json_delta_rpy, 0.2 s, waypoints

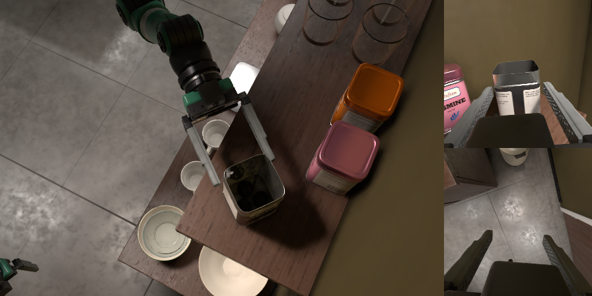R 375 -402 982, 0 0 -100, 0 -100 0, 80. L 582 91 1422, 97 -25 -6, -25 -97 0, 80. Base. Camera 713 -55 2076, -25 20 -95, 63 78 0

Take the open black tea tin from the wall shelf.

{"right": {"position": {"x": -0.1, "y": 0.0, "z": 0.1}}, "left": {"position": {"x": 29.7, "y": -7.9, "z": -0.3}, "rotation": {"roll": 0.8, "pitch": 2.9, "yaw": 0.0}}, "base": {"forward": -0.1, "left": 0.0, "turn_left": 0.0}}
